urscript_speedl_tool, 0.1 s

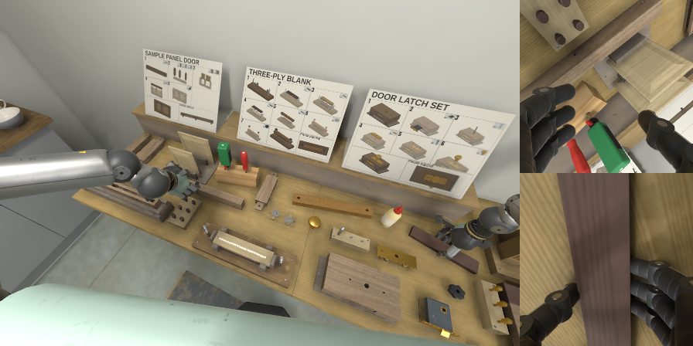R 680 783 265, 2 100 1, 64 -2 76, 45, tips 0 -34 145, 23 29 146, 0 29 147, -23 29 147. L -273 588 445, -4 77 64, -53 -55 64, 62, tips 0 41 145, 23 -38 147, 0 -39 147, -23 -39 147. Base. Head 7 52. Camera 1622, -1 78 62, 100 1 0

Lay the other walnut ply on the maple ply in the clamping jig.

speedl(in_tool([-0.001, 0.003, -0.108, 0.00, 0.00, 0.00]), a=5) # right
rq_move(195) # right
set_thumb([0.000, 0.000, 0.000]) # right
set_index([0.000, 0.000, 0.000]) # right
set_middle([0.000, 0.000, 0.000]) # right
set_ring([0.000, 0.000, 0.000]) # right
speedl(in_tool([0.000, 0.000, 0.000, 0.00, 0.00, 0.00]), a=5) # left
rq_move(129) # left
set_thumb([0.000, 0.000, 0.000]) # left
set_index([0.000, 0.000, 0.000]) # left
set_middle([0.000, 0.000, 0.000]) # left
set_ring([0.000, 0.000, 0.000]) # left
set_base([0.000, 0.000, 0.00])
set_head([0.00, 0.00])
